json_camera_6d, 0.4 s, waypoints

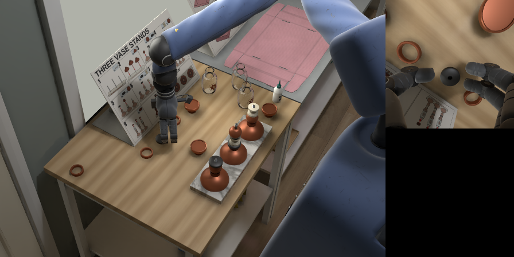R -82 10 1822, 2 68 73, 9 73 -68, 48, tips 0 -36 159, 15 34 160, -15 35 160. Base. Camera 1399, 1 -67 -74
{"arm": {"position": [-0.082, 0.010, 1.822], "rotation": [0.996, -0.076, 0.046, 0.087, 0.726, -0.682], "gripper": 0.048, "thumb": [0.000, -0.036, 0.159], "index": [0.015, 0.034, 0.160], "middle": [-0.015, 0.035, 0.160]}, "base": [0.000, 0.000, 0.000]}

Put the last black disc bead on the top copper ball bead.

{"arm": {"position": [-0.110, 0.018, 1.829], "rotation": [0.987, -0.123, 0.104, 0.161, 0.720, -0.675], "gripper": 0.048, "thumb": [0.000, -0.036, 0.159], "index": [0.015, 0.034, 0.160], "middle": [-0.015, 0.034, 0.160]}, "base": [0.000, 0.000, 0.000]}
